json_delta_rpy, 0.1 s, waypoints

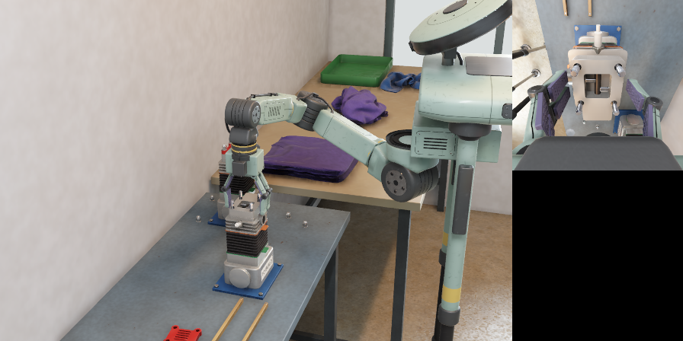R 622 158 220, 0 0 -100, 100 -9 0, 86. Base. Camera 188 1638 992, 24 -88 -40, -97 -25 -3

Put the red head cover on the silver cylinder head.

{"arm": {"position": {"x": -1.1, "y": -0.8, "z": 2.0}, "rotation": {"roll": -0.1, "pitch": -0.2, "yaw": -0.4}}, "base": {"forward": 0.0, "left": -0.1, "turn_left": -0.1}}
